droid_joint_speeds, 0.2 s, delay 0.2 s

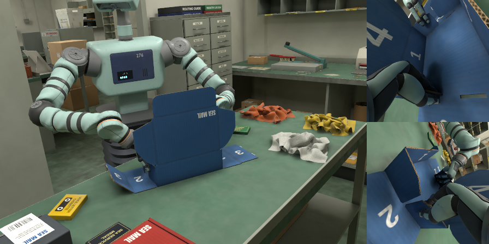R joints 52 42 -51 84 107 -65 -47, 516 -96 45, 26 8 -96, -9 99 6, 0, tips 13 31 104, 18 40 105, 3 41 104. L joints 37 34 -35 92 70 -70 1, 520 122 15, 14 5 -99, -55 83 -3, 2, tips 9 -16 105, 16 -26 98, 4 -35 100. Torso joints 300. Base. Camera 1414 -355 510, -87 37 -32, 42 91 -7

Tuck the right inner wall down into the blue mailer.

[0.10, 0.26, 0.07, 0.33, 0.20, -0.13, 0.30, 1.00, -0.004, -0.038, 0.009, 0.003, 0.034, 0.011, 0.000, 0.010, 0.003, 0.00, 0.00, 0.00, 0.01, -0.01, 0.00, 0.01, 1.00, 0.000, 0.000, 0.000, 0.000, 0.000, 0.000, 0.000, 0.000, 0.000, 0.000, 0.000, 0.000, 0.00]
